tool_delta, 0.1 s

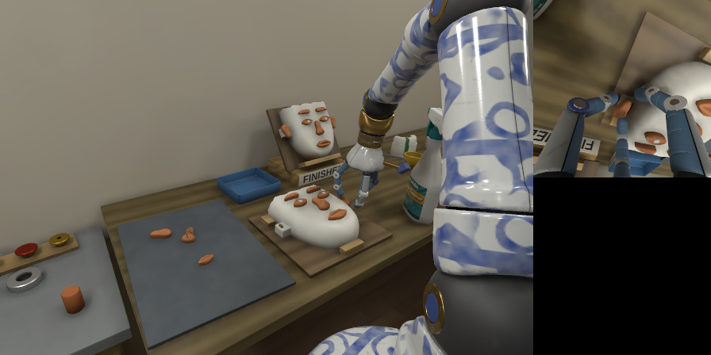R 239 379 700, -6 100 5, -91 -4 -42, 40, tips 0 -16 147, 24 15 147, -35 20 146. Base. Camera 431, 1 42 91, 100 -1 0

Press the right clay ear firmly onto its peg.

R507496508492488500499t500500500i500499500m500500500 B500500500
